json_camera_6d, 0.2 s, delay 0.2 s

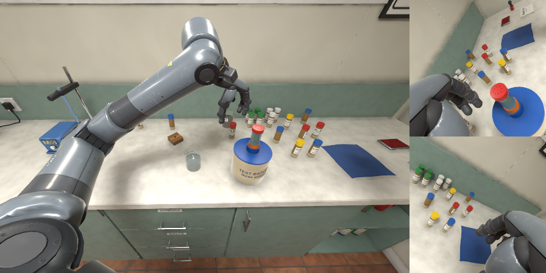R 461 -20 291, 0 78 62, 36 -58 73, 96, tips 17 -13 122, 29 106 123, 6 107 125, -18 107 121. L 84 -68 473, 1 78 63, -79 39 -48, 70, tips 16 -4 124, 27 -90 125, 6 -90 125, -13 -40 67. Head 21 39. Camera 543, 0 -78 -62
{"right": {"position": [0.461, -0.020, 0.291], "rotation": [-0.933, -0.225, 0.280, 0.360, -0.583, 0.729], "gripper": 0.096, "thumb": [0.017, -0.013, 0.122], "index": [0.029, 0.106, 0.123], "middle": [0.006, 0.107, 0.125], "ring": [-0.018, 0.107, 0.121]}, "left": {"position": [0.084, -0.068, 0.473], "rotation": [0.616, 0.490, -0.616, -0.787, 0.389, -0.478], "gripper": 0.070, "thumb": [0.016, -0.004, 0.124], "index": [0.027, -0.090, 0.125], "middle": [0.006, -0.090, 0.125], "ring": [-0.013, -0.040, 0.067]}, "head": [0.369, 0.675]}

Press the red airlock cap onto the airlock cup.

{"right": {"position": [0.462, -0.019, 0.292], "rotation": [-0.933, -0.225, 0.281, 0.360, -0.582, 0.729], "gripper": 0.096, "thumb": [0.017, -0.013, 0.122], "index": [0.029, 0.106, 0.124], "middle": [0.006, 0.107, 0.125], "ring": [-0.018, 0.107, 0.121]}, "left": {"position": [0.055, -0.069, 0.472], "rotation": [0.617, 0.490, -0.616, -0.787, 0.384, -0.483], "gripper": 0.070, "thumb": [0.016, -0.003, 0.124], "index": [0.028, -0.090, 0.125], "middle": [0.006, -0.090, 0.125], "ring": [-0.013, -0.040, 0.067]}, "head": [0.369, 0.675]}
